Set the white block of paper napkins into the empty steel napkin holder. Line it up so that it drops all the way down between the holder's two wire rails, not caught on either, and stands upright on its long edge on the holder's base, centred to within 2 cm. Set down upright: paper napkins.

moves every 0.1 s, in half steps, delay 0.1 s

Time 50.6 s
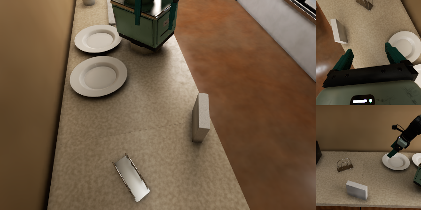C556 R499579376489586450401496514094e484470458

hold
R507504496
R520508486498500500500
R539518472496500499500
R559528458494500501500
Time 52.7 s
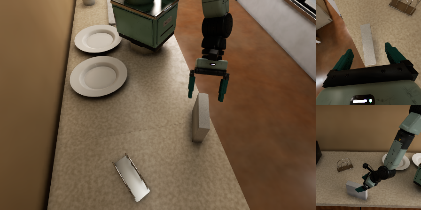C556 R544620335491574433401500512094e520506405

hold
R500502500500500498494
R499510494
R497518485500500500487
R498528475
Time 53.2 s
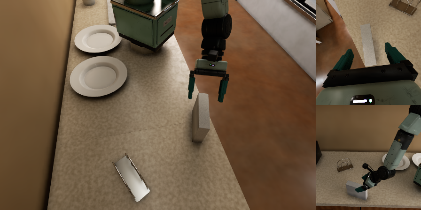C556 R544620335492574433401500512093e520507404

R497534469500500500493
R496538466
R497534469500500500493
R497524477
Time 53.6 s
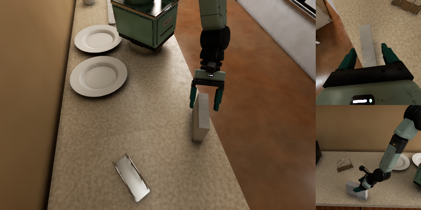C556 R543628329492574433401500512074e521514400

R499514487
R499506494
hold
hold
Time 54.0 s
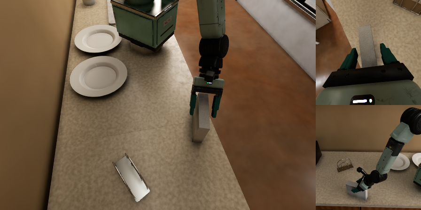C556 R543631326492574433401500512067e521518397

hold
R500500500500500500460
R500500500500500500460
R500500500500500500460
R500500500500500500460
R500500500500500500460
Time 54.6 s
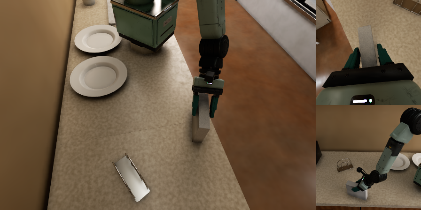C556 R543631326492574433401500512044e521518397

R500500500500500500490
R502494500500498500490
R502486500500498498490e502488509
R500464500500498498490
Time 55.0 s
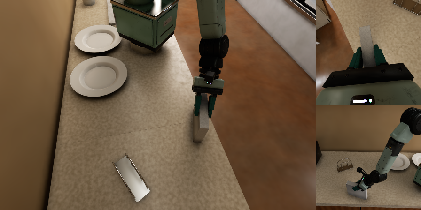C556 R543631326492574433401500512034e521517397

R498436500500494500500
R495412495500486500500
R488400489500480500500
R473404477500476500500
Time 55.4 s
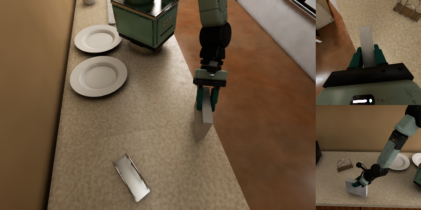C556 R543619325496574433400501507034e518508402

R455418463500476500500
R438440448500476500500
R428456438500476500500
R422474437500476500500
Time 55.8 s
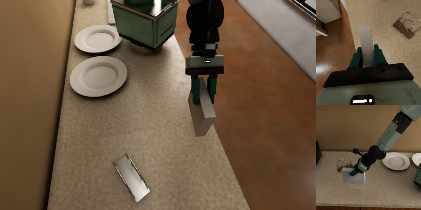C556 R534602318507574433401501490034e506498406

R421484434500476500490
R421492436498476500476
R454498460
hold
